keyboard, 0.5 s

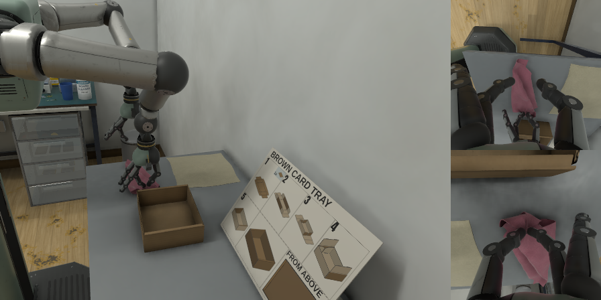R -236 635 952, -3 100 0, -93 -3 -38, 1, tips 0 -9 146, 23 87 142, 0 9 149, -23 86 141. L -332 552 1154, 0 100 -4, 93 2 36, 36, tips 0 28 145, 23 -99 133, 0 -26 146, -23 -103 129. Base. Camera 670, 3 45 89, 100 -8 0

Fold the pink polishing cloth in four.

R> a2 r31 w4 x1 index 0 3 -2 ring 0 -5 2 L> d2 r4 s1 k6 l3 z3
